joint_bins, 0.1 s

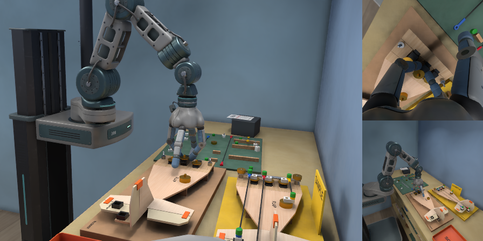R joints 44 -48 13 127 2 39 -1, 491 -103 876, 2 -2 -100, 100 7 2, 16, tips 0 -16 158, 109 0 150, 0 19 158, -109 0 149. Torso joints 576. Base. Camera 848 -1126 1254, -34 91 -24, 93 35 4

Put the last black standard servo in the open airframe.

128 128 128 129 128 127 128 2 128 128 128 128 128 128 128 128 128 128 128 128 128 128 128 128
